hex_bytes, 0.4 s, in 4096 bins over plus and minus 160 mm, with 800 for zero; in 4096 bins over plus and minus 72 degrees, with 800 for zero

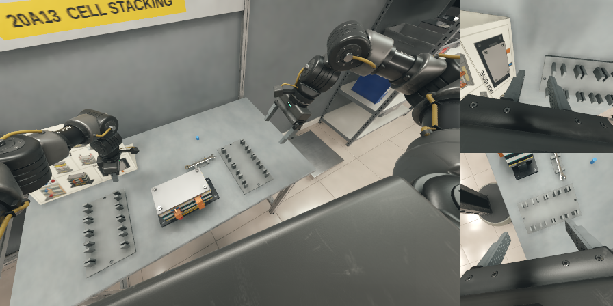R 161 430 418, -38 92 -6, -35 -8 93, 100. L -500 647 352, -32 94 -11, 34 0 -94, 41. Base. Camera 1600, 0 81 59, 100 0 0

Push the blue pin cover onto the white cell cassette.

8007F48008008008001688057FD7FC800800800A0B9DD7CD68F
